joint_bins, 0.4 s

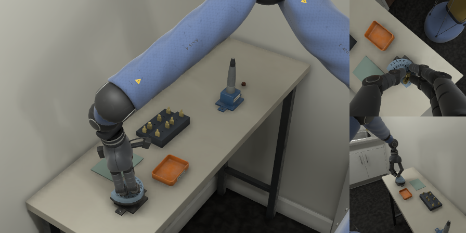R joints 129 -12 -123 93 -62 39 48, 670 198 96, 0 -22 -98, -77 62 -14, 6, tips 0 -15 177, 15 12 177, -15 14 178. Torso joints 571. Base. Camera -181 795 1126, 59 -52 -62, -67 -75 0

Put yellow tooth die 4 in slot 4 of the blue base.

128 127 128 128 127 127 128 0 128 128 128 128 128 128 128 128 128 128 128 128 128
